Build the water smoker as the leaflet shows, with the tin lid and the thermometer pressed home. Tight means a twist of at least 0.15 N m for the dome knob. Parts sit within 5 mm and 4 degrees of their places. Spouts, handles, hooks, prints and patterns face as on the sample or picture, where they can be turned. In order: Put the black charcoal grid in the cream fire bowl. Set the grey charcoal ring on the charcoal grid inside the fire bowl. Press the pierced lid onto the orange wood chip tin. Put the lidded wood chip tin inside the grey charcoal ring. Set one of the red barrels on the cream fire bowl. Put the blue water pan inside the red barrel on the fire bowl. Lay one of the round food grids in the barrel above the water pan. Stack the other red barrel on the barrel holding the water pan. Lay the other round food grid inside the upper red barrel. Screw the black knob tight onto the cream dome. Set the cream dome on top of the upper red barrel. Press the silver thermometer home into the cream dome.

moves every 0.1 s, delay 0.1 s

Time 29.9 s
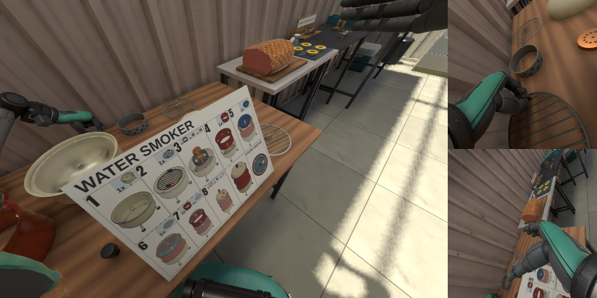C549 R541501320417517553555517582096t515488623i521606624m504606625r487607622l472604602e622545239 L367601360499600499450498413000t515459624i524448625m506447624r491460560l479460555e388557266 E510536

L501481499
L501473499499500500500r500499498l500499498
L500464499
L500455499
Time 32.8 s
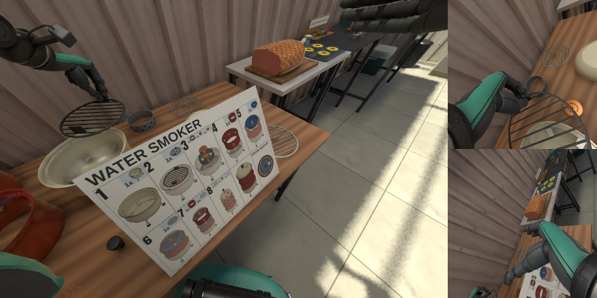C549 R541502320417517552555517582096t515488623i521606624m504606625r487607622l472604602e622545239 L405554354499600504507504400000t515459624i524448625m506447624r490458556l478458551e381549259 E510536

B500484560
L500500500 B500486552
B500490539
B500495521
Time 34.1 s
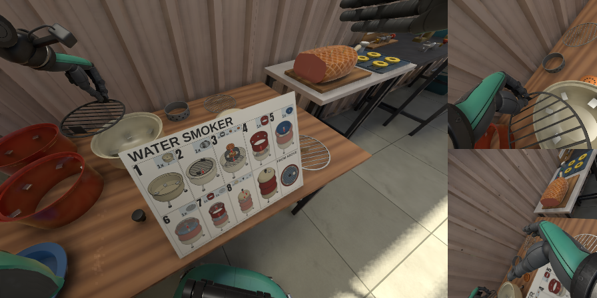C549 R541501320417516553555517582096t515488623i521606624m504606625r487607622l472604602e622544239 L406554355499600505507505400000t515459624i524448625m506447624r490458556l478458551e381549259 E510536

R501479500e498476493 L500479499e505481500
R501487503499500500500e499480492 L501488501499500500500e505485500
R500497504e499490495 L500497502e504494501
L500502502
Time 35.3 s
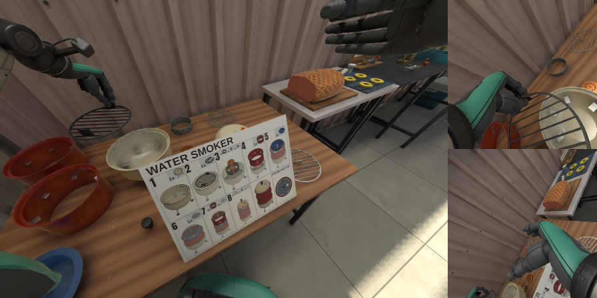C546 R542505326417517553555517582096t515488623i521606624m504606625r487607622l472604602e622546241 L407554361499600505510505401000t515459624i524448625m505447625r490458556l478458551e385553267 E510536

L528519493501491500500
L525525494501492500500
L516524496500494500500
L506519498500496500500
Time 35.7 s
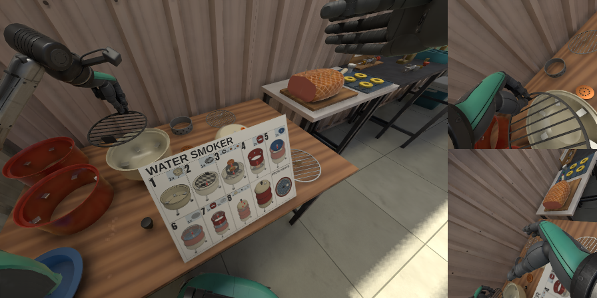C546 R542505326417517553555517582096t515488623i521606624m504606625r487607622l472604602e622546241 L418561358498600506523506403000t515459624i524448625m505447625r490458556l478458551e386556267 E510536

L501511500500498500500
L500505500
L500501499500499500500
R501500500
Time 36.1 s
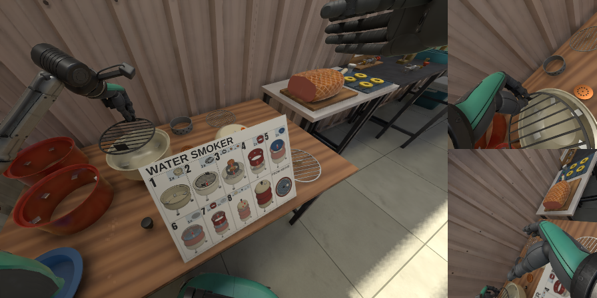C546 R542505326417517553555517582096t515488623i521606624m504606625r487607622l472604602e622546241 L419567358498600506526506404000t515459624i524448625m505447625r490458556l478458551e387559266 E510536

hold
hold
Li493522488m499518489
hold
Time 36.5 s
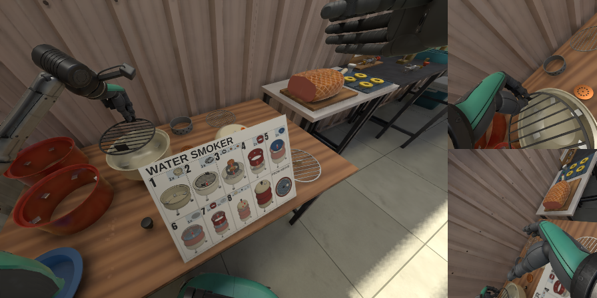C546 R542505326417517553555517582096t515488623i521606624m504606625r487607622l472604602e622546241 L419567357498600506527507404000t515459624i524448625m505447625r490458556l478458551e387559266 E510536

hold
L499499500
hold
hold
hold
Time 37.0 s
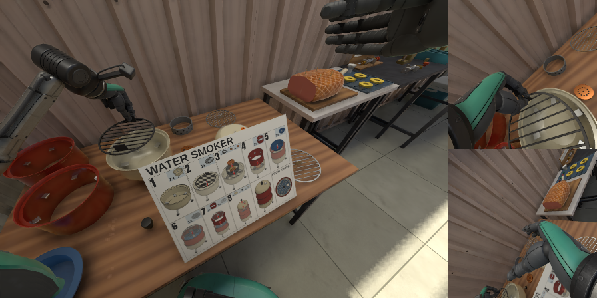C546 R542505326417517553555517582096t515488623i521606624m504606625r487607622l472604602e622546241 L419567357498600506527507404000t515459624i524449625m507447625r490458556l478458551e387559266 E510536

L500509501500498500500
L499519503500496501500
L498526504500494501500
L498530505500493500500
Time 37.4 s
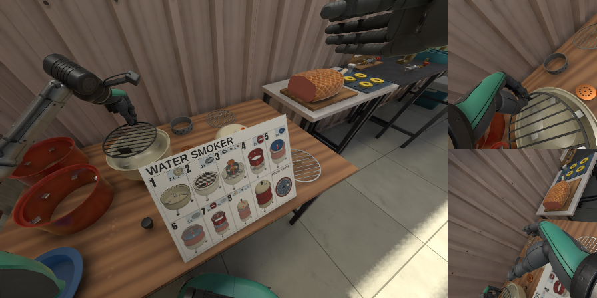C546 R542505326417517553555517582096t515488623i521606624m504606625r487607622l472604602e622546241 L419572358497600506531507405000t515459624i524449625m507447625r490458556l478458551e387560265 E510536

L498531504500494500500
L498531503500496501500
L499531501
L500530500500499500500
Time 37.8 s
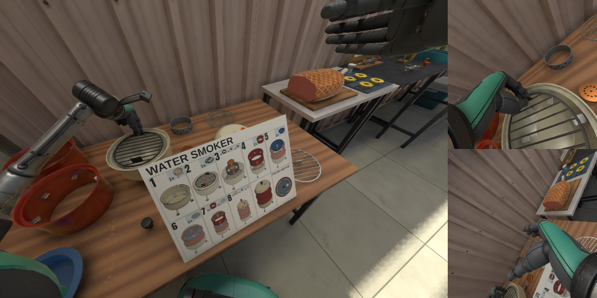C546 R542505326417517553555517582096t515488623i521606624m504606625r487607622l472604602e622546241 L418586360495600506538507408000t515459624i524449625m507447625r490458556l478458551e388564263 E510536

L500525499502499501500
L501520499504500502500
L501514499506500502500
L500510499508500503500
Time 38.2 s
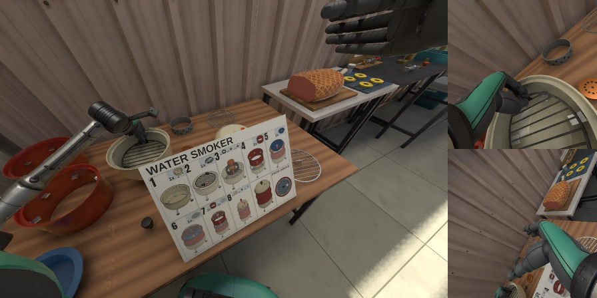C546 R542505326417517553555517582096t515488623i521606624m504606625r487607622l472604602e622546241 L418596360494599510538512408000t515459624i524449625m506448625r490458556l478458551e388567260 E510536

L500506499509500504500
L500504499509500504500
L500504500509500504500e495498490
L499504500509501504500e496498490
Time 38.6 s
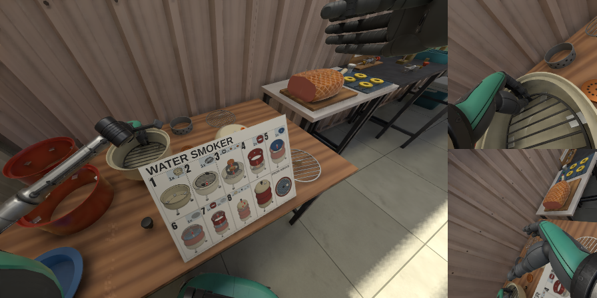C546 R542505326417517553555517582096t515488623i521606624m504606625r487607622l472604602e622546241 L418598359488596524537527411000t515459624i524449625m507447625r490458556l478458551e387568255 E510536

L499503500509501504500t508462477i493523487e498502490
L500503500509500503500
L500503500509500503500
L500503499510500504500
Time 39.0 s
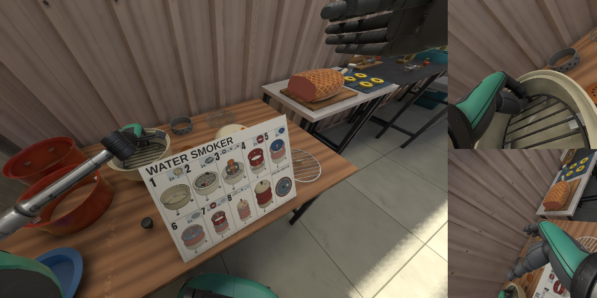C546 R542505326417517553555517582096t515488623i521606624m504606625r487607622l472604602e622546241 L418599359483591537535540416000t515458623i524448626m507447626r490458556l478458551e386569250 E510536

L501503498509500504500
L501503498508500504500t508464478m498520487
L500502499506500502500
L500501500503500501500
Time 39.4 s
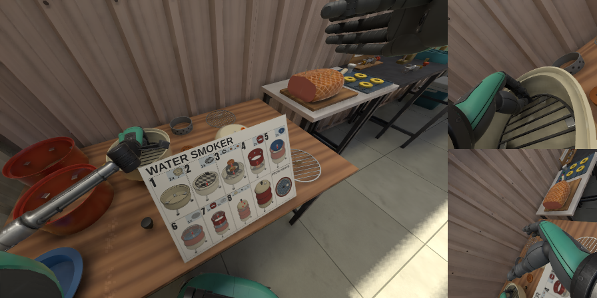C546 R542505326417517553555517582096t515488623i521606624m504606625r487607622l472604602e622546241 L418600359478585548532552421000t515457623i524447626m506446626r490458556l478458551e386571247 E510536

Lt508465479i493525486m498522486
L500500500
hold
hold
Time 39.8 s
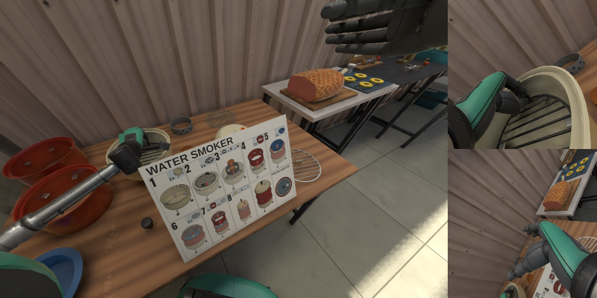C546 R542505326417517553555517582096t515488623i521606624m504606625r487607622l472604602e622546241 L418600359478585549532553422000t515457623i525447626m507446626r490458556l478458551e386572246 E510536

Lt504481492i496513494m499512494
Lt499500500i499500500m500501500
Lt500501500i500499500m499499500
Lt500501500i500499500m499499500
L500500500501500500500t500501500i500499500m499499499
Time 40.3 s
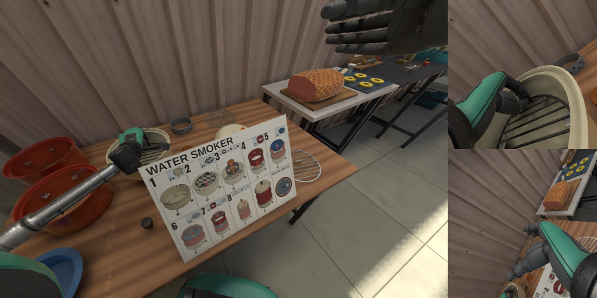C546 R542505326417517553555517582096t515488623i521606624m504606625r487607622l472604602e622546241 L418600359478584549532554422001t515459623i525444626m507443627r490458556l478458551e387572246 E510536

Lt500502500i500498500m500498499
Lt500508500i500494499m500494498r500500503l501502502
Lt500509500i499495498r500501504l500501503
Lt500506501i499497499m500498499r500503504l501502506
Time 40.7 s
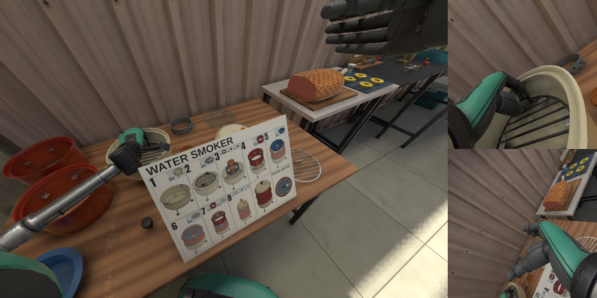C546 R542505326417517553555517582096t515488623i521606624m504606625r487607622l472604602e622546241 L418600359478584549532554422009t515464623i524441626m507439626r490458558l479459552e387572246 E510536

Lt500501501r500501505l500501504
hold
Lr500500504l500500502
Lr500500502
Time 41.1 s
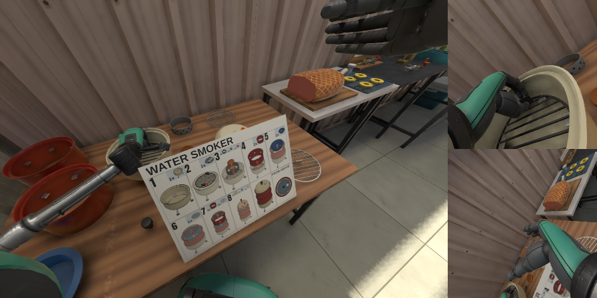C546 R542505326417517553555517582096t515488623i521606624m504606625r487607622l472604602e622546241 L418600359478584549532554422014t515467624i524439625m507439625r490459563l478460557e387572246 E510536

Lr500500502l500500502
hold
L500496500r500500501
L500491500499501500500
L500487500498501500500e494489504
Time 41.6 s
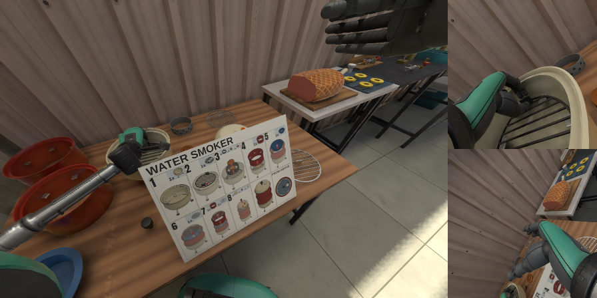C546 R542505326417517553555517582096t515488623i521606624m504606625r487607622l472604602e622546241 L418599359478584549532554422013t515467624i524439625m507439625r490460566l478460559e387572246 E510536

L500486500498501500500
L500482500498502499500
L500478499497503499500
L502471504495503499500
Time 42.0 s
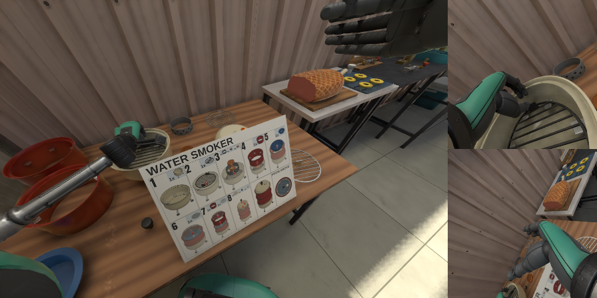C546 R542505326417517553555517582096t515488623i521606624m504606625r487607622l472604602e622546241 L418592359480586547531551420013t515467624i524439625m507439625r490460566l478460559e384568247 E510536

L506464512493504498500
L510468523492506497500
L516482535492506497500
L521496544492506497500
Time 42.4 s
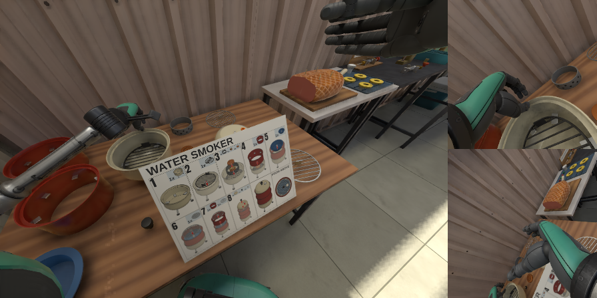C546 R542505326417517553555517582096t515488623i521606624m504606625r487607622l472604602e622546241 L421580366485591539526542413013t515467624i524439625m507439625r490460566l478460559e384563256 E510536

L523505547493506498500
L523511546493505498500
L523516545493505497500
L520524539494506497500
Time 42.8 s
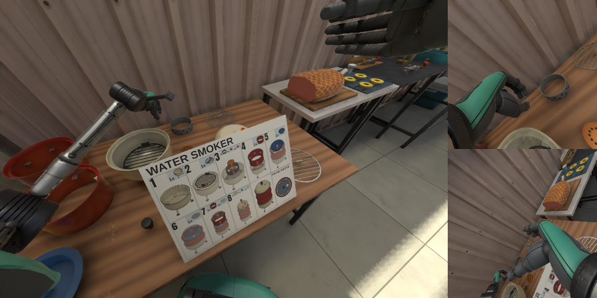C546 R542505326417517553555517582096t515488623i521606624m504606625r487607622l472604602e622546241 L432582385491596528520530407013t515467624i524439625m507439625r490460566l478460559e399568275 E510536

L514533528494505498500
L508536517495504498500
L503531507496503499500
L500521501498502499500
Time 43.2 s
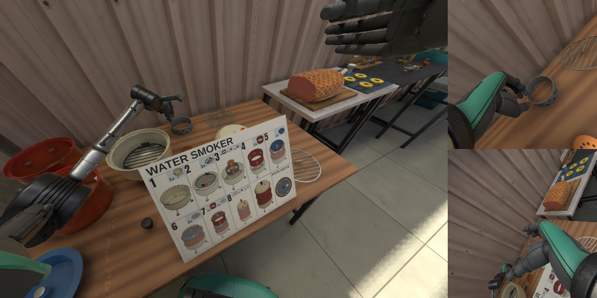C546 R542505326417517553555517582096t515488623i521606624m504606625r487607622l472604602e622546241 L438596396496598520513520403013t515467624i524439625m507439625r490460566l478460559e410569284 E510536

L499510499
hold
hold
hold
Lt500503501i500496501
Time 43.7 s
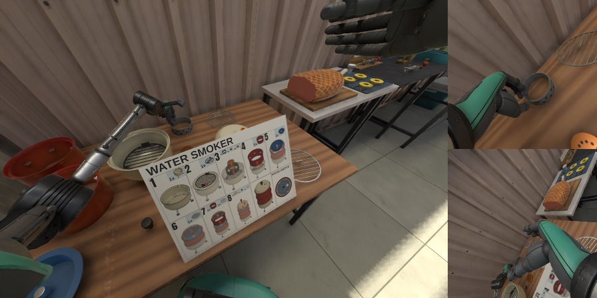C546 R542505326417517553555517582096t515488623i521606624m504606625r487607622l472604602e622546241 L438599396497598519512519403013t515467624i524439625m507439625r490460566l478460559e411570284 E510536

L500500500t500518503i501478502m500488502r500501505l501501501
Lt500542498i500454495m500464500r498491529l501502514
Lt500558486i500442484m498446491r495456548l497481541
Lt498549482i497459484m497446483r496421536l492438540
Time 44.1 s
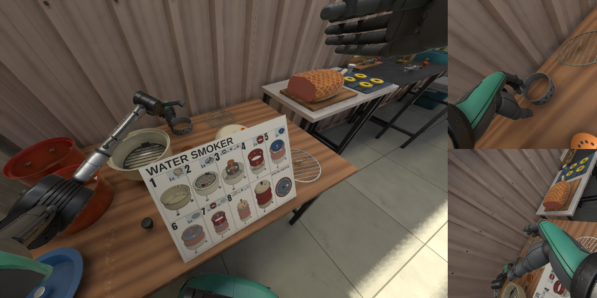C546 R542505326417517553555517582096t515488623i521606624m504606625r487607622l472604602e622546241 L438600396497598519512519403069t515495626i524406625m507415627r490458585l479463568e411570284 E510536

Lt499531482i497478487r496424510l488416510
Lt500512490i498490492m499484490r502451491l494437487
Lt501505495m500494495r503481491l499474483
Li500497498m500498498r502492495l502493493
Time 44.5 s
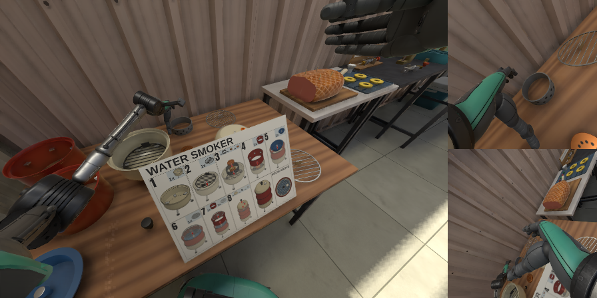C546 R542505326417517553555517582096t515488623i521606624m504606625r487607622l472604602e622546241 L438600396497598519512519403096t514536607i521372608m504371610r486374608l469381591e411570284 E510536

L500494500t501495505i500505505m500505504r501503503l502503502
L500485502t500489509i500511509m500511509r500507506
L502487511t500491507i499503502m500502501r500505505l500499499
L504501527t500501500i500501501m500501501r500500501l500499499
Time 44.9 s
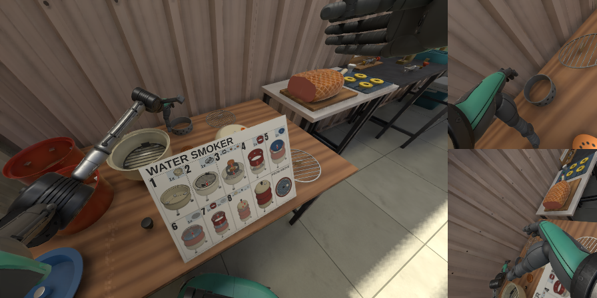C546 R542505326417517553555517582096t515488623i521606624m504606625r487607622l472604602e622546241 L438596397497598519512519403096t515529613i521378613m504377615r488376610l472385594e411569285 E510536

L506517536t500501500i500503503m500503503r500503503
L506525537t500499500i500504503m500504504r500504503
L504526527t500497502i500504503m500504503
L502522513t500497502m500502501
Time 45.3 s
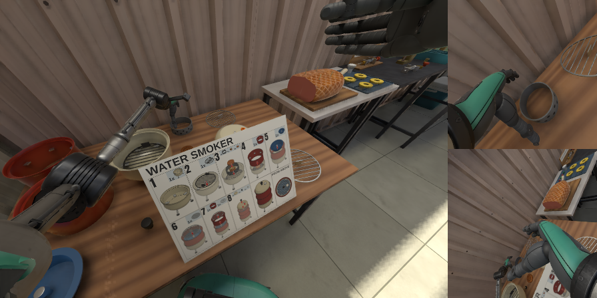C546 R542505326417517553555517582096t515488623i521606624m504606625r487607622l472604602e622546241 L440603411497598518512518402096t515528613i521380615m504379617r488379613l472383593e423564294 E510536

L500516504
L500509501t500498501i500502501m500502501
Lt500488505i500509504m500505502
Lt500500499i500501500m499500500
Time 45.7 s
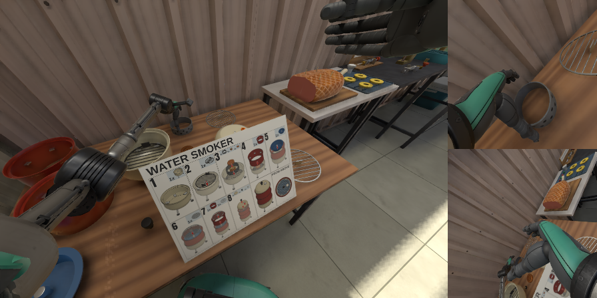C546 R542505326417517553555517582096t515488623i521606624m504606625r487607622l472604602e622546241 L441609413497598518511519402096t515525616i521382616m504381618r488380613l472383593e429563297 E510536

Lt500502499i500498499m500499499
Li500495498
hold
L500504500
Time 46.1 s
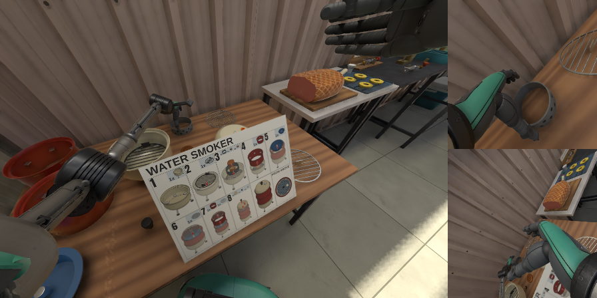C546 R542505326417517553555517582096t515488623i521606624m504606625r487607622l472604602e622546241 L441609413497598519512519402096t515525616i521381616m504381617r488380613l472383593e429563297 E510536

L500512501
L501516501
L500516501
L500514500
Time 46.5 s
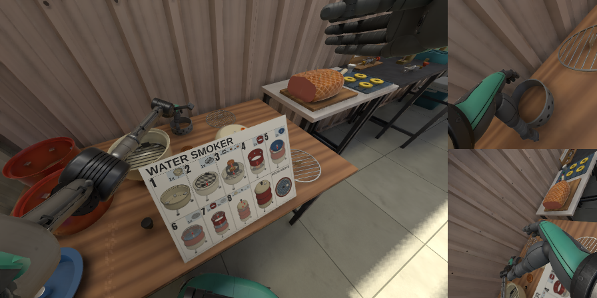C546 R542505326417517553555517582096t515488623i521606624m504606625r487607622l472604602e622546241 L441614413497598519511519402096t515525616i521381616m504381617r488380613l472383593e430563297 E510536

L500510500
L500506500
hold
hold
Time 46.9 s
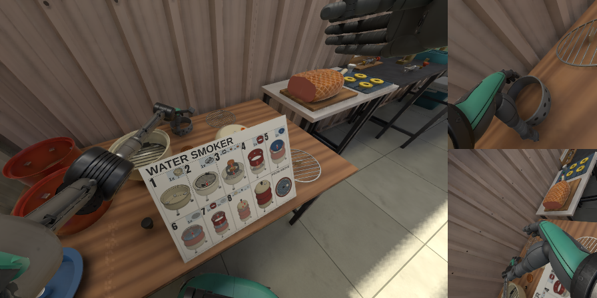C546 R542505326417517553555517582096t515488623i521606624m504606625r487607622l472604602e622546241 L441618413497598519511519402096t515525616i521381616m504381617r488380613l472383593e433563297 E510536

Lt500498501i500503502m500502502r500503502l500502502
Lt500492505i500509506m500507506r500509506l500507506
Lt500488507i500513508m500511508r500512507l500511508
Li500509505m500509505r500512506l500511508
Lt500497502i500504502m500502500r500506503l500506504
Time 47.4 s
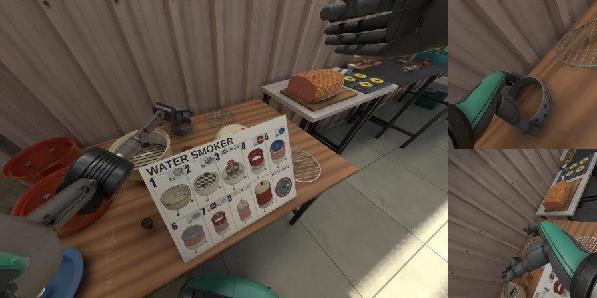C546 R542505326417517553555517582096t515488623i521606624m504606625r487607622l472604602e622546241 L441618414497598519511519403096t515520620i521387621m504387623r488391620l472394601e432563297 E510536

Lt500495500i500508502m500503499
Lt500485503i499513504m500506500
Lt500478504i499516504m500508501r500503501
Lt500481504i499515504m500507501r500504501
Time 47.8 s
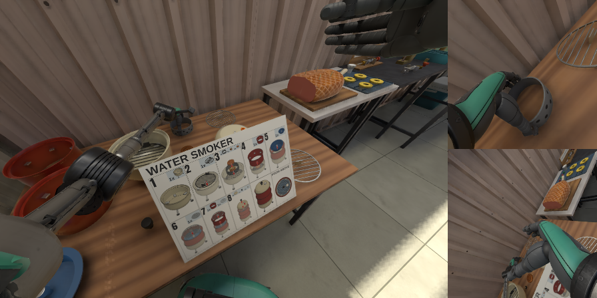C546 R542505326417517553555517582096t515488623i521606624m504606625r487607622l472604602e622546241 L441618414497598519511520403096t515516620i521389621m504388622r488393621l472396602e432564297 E510536

Lt499480504i499519506m501511503l500502501
Lr500505501
Lt498481503l500502501
Lt500484503i500513504m500510503l500502501
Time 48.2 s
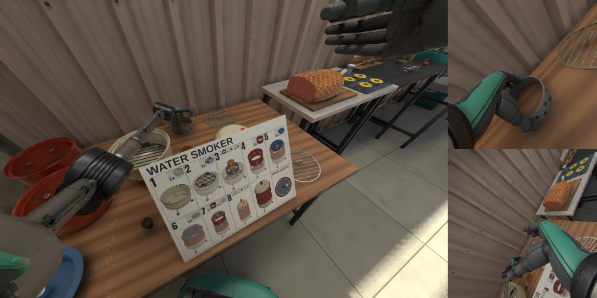C546 R542505326417516553555517582096t515488623i521606624m504606625r487607622l472604602e622546241 L441617414497598520511521403096t515510622i520397625m504390623r487396622l472398603e432564298 E510536

Lt500482503i500509502m500515503l500503502
L499502499i500506501m500517503r500504501
L499497499498501500500m501518503
L499488499498503500500
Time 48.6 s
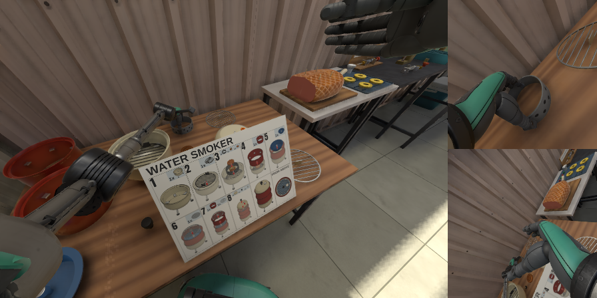C546 R542505326417517553555517582096t515488623i521606624m504606625r487607622l472604602e622546241 L441617414496598520511520403092t516507623i520412628m503387623r487395622l472400605e432564297 E510536

L499477499499504499500t499483502
L500463499500505499500i500501500r500502500l500501500e485492500
L500454498499507500500e484489501
L499450496499509500500t499478504i500506499m501524502l500502501e484489500
